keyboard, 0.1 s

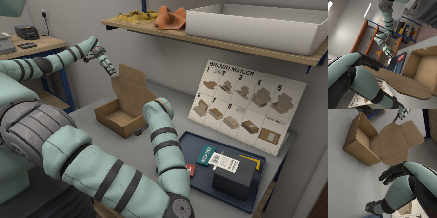R -31 496 669, 17 95 25, -30 -19 93, 51, tips 13 8 105, 18 71 106, 3 71 105. L -265 416 1025, 49 83 -28, -33 47 82, 81, tips 13 8 104, 18 -86 105, 4 -87 106. Base. Camera 1415, 0 52 85, 100 1 0

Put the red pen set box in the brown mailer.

R> d9 s10 k1 e3 j1 z6 thumb 0 2 0 middle 0 -1 0
